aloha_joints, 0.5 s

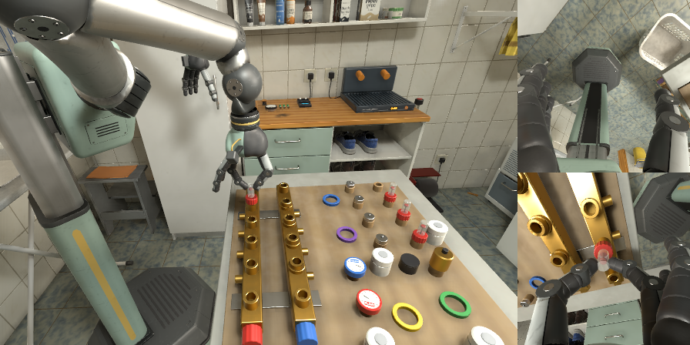R joints 45 132 -48 141 -70 21 -9, 216 -491 134, 1 0 -100, -53 85 0, 10, tips 0 -15 144, 23 78 145, 0 13 146, -23 81 144. L joints 136 5 -106 106 -65 41 -77, 409 -47 239, 0 0 -100, 0 -100 0, 126, tips 0 76 145, 23 -74 147, 0 -74 147, -23 -74 147. Torso joints 738. Base. Camera -132 -882 482, 60 61 -52, 70 -71 -4
[2.377, 0.094, -1.844, 1.851, -1.140, 0.718, -1.337, 1.00, 0.000, 0.076, 0.145, 0.023, -0.074, 0.147, 0.000, -0.074, 0.147, -0.023, -0.074, 0.147, 0.787, 2.297, -0.844, 2.456, -1.221, 0.358, -0.152, 0.08, 0.000, -0.015, 0.144, 0.023, 0.078, 0.145, 0.000, 0.013, 0.146, -0.023, 0.081, 0.144, 0.738, 0.000, 0.000, 0.000]

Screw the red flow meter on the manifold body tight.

[2.378, 0.094, -1.843, 1.852, -1.139, 0.717, -1.336, 1.00, 0.000, 0.076, 0.145, 0.023, -0.074, 0.147, 0.000, -0.074, 0.147, -0.023, -0.074, 0.147, 0.808, 2.286, -0.845, 2.457, -1.245, 0.355, 0.941, 0.00, 0.000, -0.002, 0.139, 0.023, 0.078, 0.145, 0.000, -0.008, 0.136, -0.023, 0.078, 0.145, 0.738, 0.000, 0.000, 0.000]
